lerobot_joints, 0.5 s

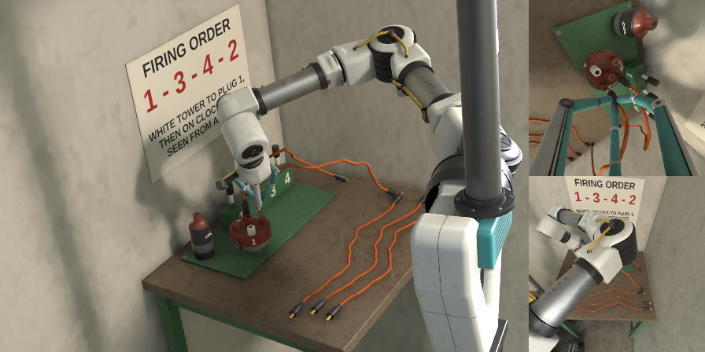R joints 114 51 -117 98 -112 90 -73, 599 -393 150, 26 -52 -82, 39 -71 58, 11, tips 0 -16 199, 10 0 198, -9 0 199. Torso joints 356. Base. Camera -255 1058 1125, 44 -76 -48, -89 -43 -13
{"j1.pos": 113.5, "j2.pos": 51.4, "j3.pos": -116.6, "j4.pos": 97.7, "j5.pos": -112.3, "j6.pos": 89.8, "j7.pos": -73.0, "grip.pos": 6, "thumb_x.pos": 0.0, "thumb_y.pos": -16.1, "thumb_z.pos": 198.8, "index_x.pos": 10.0, "index_y.pos": 0.4, "index_z.pos": 198.1, "middle_x.pos": -8.9, "middle_y.pos": -0.2, "middle_z.pos": 198.7, "t1.pos": 356.3, "forward.pos": 0.0, "left.pos": 0.0, "turn_left.pos": 0.0}

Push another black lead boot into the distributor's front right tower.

{"j1.pos": 112.3, "j2.pos": 47.7, "j3.pos": -116.6, "j4.pos": 91.3, "j5.pos": -108.1, "j6.pos": 92.4, "j7.pos": -78.9, "grip.pos": 0, "thumb_x.pos": 0.0, "thumb_y.pos": -10.2, "thumb_z.pos": 197.0, "index_x.pos": -4.4, "index_y.pos": -6.5, "index_z.pos": 192.7, "middle_x.pos": 7.9, "middle_y.pos": -3.2, "middle_z.pos": 191.8, "t1.pos": 356.3, "forward.pos": 0.0, "left.pos": -0.1, "turn_left.pos": 0.0}
